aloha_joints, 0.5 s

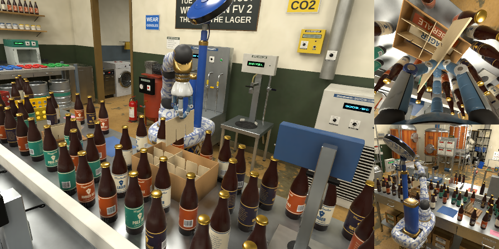R joints -36 42 23 38 -14 104 -39, 442 390 324, -5 -1 -100, -1 100 -1, 0, tips 0 -8 146, 5 5 146, -6 5 145. Torso joints 585. Base. Camera 1202 960 632, -77 -54 -34, -59 80 5
[-0.632, 0.728, 0.409, 0.671, -0.239, 1.820, -0.686, 0.00, 0.000, -0.008, 0.146, 0.005, 0.005, 0.146, -0.006, 0.005, 0.145, 0.585, 0.000, 0.000, 0.000]

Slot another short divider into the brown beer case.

[-0.635, 0.825, 0.394, 0.731, -0.253, 1.661, -0.684, 0.13, 0.000, 0.012, 0.133, -0.018, -0.010, 0.127, 0.017, -0.009, 0.127, 0.585, 0.000, 0.000, 0.000]
